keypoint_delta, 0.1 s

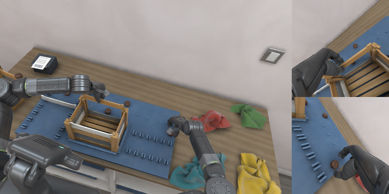R 256 940 551, 0 100 0, -27 0 96, 52, tips 15 13 124, 23 80 125, 7 80 125, -10 40 66, -22 39 60. L -141 802 621, 1 100 -5, -32 -4 -95, 1, tips 15 -38 125, 24 -55 125, 6 -54 125, -10 -43 56, -22 -42 51. Base. Camera 1003, 9 77 63, 99 -11 0

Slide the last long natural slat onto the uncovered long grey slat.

R500500500501500496499500504t500500500i500500500m500499500r500500500l500500499 L501512500501501504499500495t500487496i498506498m499508496r500501500l501500500 B500500500
